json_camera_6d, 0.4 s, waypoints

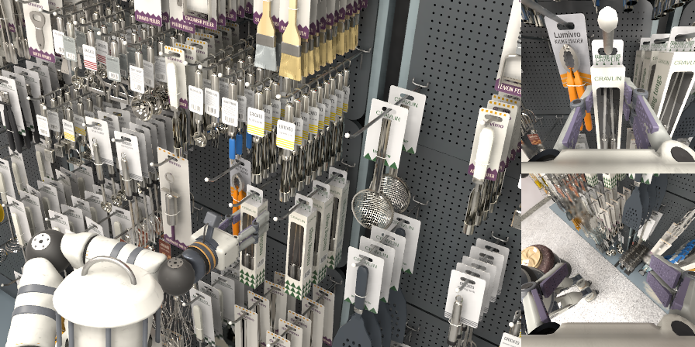R 147 364 1140, -21 25 94, 98 7 20, 120. L -19 93 1506, 59 -42 69, 80 35 -48, 41. Camera 2050, 3 -84 -54
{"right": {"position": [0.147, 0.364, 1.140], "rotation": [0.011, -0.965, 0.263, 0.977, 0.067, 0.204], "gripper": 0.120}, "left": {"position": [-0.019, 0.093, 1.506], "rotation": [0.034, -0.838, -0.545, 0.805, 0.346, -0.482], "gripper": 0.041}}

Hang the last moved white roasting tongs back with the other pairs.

{"right": {"position": [0.147, 0.364, 1.140], "rotation": [0.011, -0.965, 0.263, 0.977, 0.067, 0.204], "gripper": 0.120}, "left": {"position": [-0.029, 0.100, 1.490], "rotation": [0.048, -0.854, -0.518, 0.805, 0.340, -0.486], "gripper": 0.039}}
